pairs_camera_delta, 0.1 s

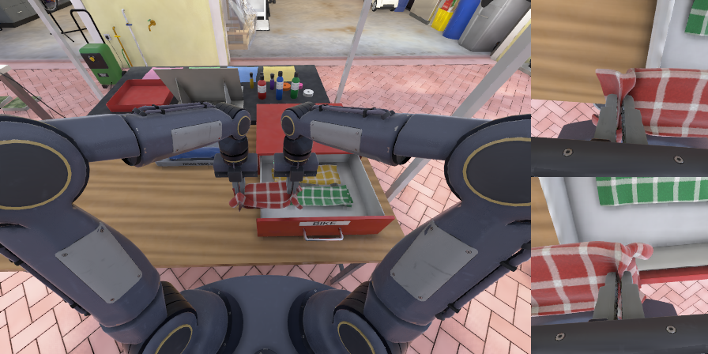R 78 36 585, 0 71 70, 100 -1 1, 4. L -76 38 583, 0 71 70, 100 -1 1, 5. Base. Head 0 52. Camera 693, 0 -62 -78

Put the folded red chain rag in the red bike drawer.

R: position x=-1 y=+0 z=+0 rotation rx=+0.0 ry=+0.1 rz=-0.1 grip=+2 | L: position x=-1 y=+0 z=+0 rotation rx=+0.0 ry=+0.1 rz=+0.1 grip=-5 | base forward=-1 left=-51 turn_left=+0.0
